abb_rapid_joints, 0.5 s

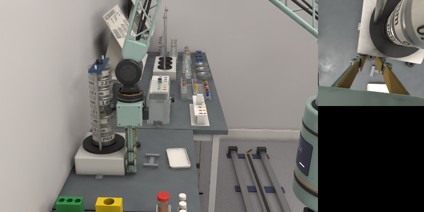R joints -2 50 114 1 17 -1, 731 21 30, 0 0 -100, 4 -100 0, 40. Torso joints 150. Camera 594 1161 703, 3 -93 -37, -100 -4 0
MoveAbsJ [-1.7,49.5,113.9,0.6,16.6,-1.0], vmax, fine, tool0;
g_MoveTo 40.2;
Set_torso [150.0];

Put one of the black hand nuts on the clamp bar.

MoveAbsJ [-1.7,48.8,114.0,0.6,17.1,-1.0], vmax, fine, tool0;
g_MoveTo 21.4;
